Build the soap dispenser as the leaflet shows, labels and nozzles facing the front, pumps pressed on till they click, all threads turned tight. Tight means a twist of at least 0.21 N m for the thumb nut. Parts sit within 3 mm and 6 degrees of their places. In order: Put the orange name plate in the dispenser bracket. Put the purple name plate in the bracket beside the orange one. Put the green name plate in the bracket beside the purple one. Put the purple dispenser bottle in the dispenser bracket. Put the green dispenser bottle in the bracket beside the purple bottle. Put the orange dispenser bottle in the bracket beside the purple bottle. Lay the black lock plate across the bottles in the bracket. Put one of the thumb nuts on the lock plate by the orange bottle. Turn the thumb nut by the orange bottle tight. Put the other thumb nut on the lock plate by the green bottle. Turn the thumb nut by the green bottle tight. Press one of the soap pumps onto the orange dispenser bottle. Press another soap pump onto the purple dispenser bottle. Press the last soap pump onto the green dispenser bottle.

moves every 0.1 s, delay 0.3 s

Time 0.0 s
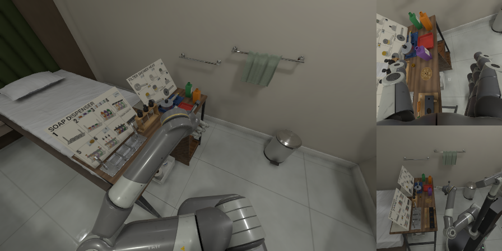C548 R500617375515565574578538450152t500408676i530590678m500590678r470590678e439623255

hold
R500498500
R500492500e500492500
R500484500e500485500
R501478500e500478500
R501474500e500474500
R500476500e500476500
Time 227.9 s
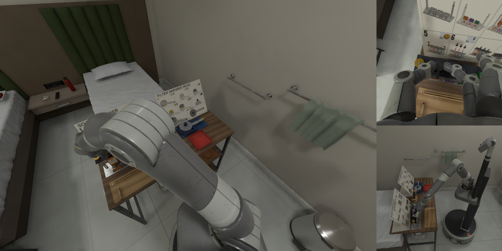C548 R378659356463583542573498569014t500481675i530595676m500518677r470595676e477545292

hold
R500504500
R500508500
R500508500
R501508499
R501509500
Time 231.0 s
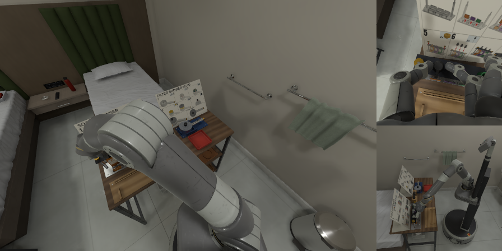C548 R378661356463583542572498569029t500473675i530610668m500525678r470610668e476545292

hold
Ri500501499
R500498499r500501499
R502489497
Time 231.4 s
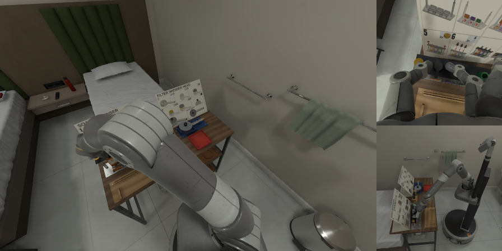C548 R378661356463583542572498569031t500472676i530624657m500526678r470624658e476545292

R505479496e514489499
R510475498e519486501
R516476502500499500500
R526479510500498500500
R536482518500497500500
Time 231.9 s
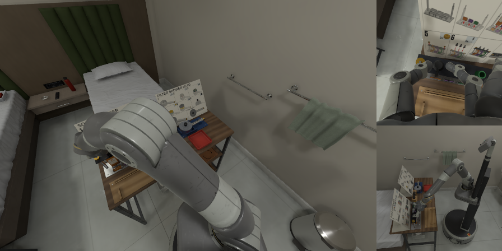C548 R379656355462583542572498569031t500472676i530625657m500526678r470624657e479543292

R542486524499496500500
R545490528499496500500
R545493529499496500500
R545495529499495500500e531492509
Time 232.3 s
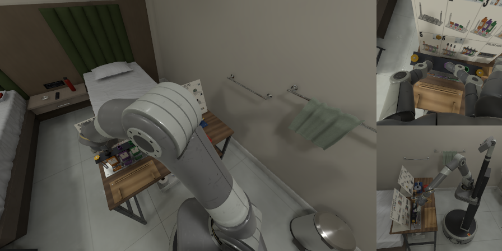C548 R390647359461582541571498571031t500472676i530625657m500526678r470625657e491536293

R546496530499495500500e528494507
R545498530500495500500e528496511
R545500531500495500500e527498514
R544502531499495500500e525500514
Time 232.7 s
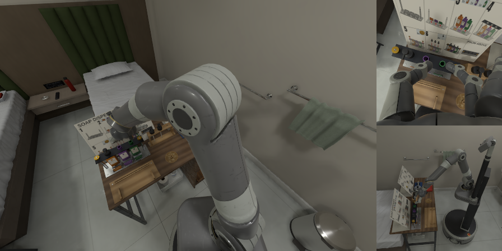C548 R409643371458583538566499575031t500472676i530625657m500526678r470625657e505531298

R543502532499494500500e522501515
R543504532500495500500e520503516
R542508533500495501500e520506520
R538511532499496501500e521509524
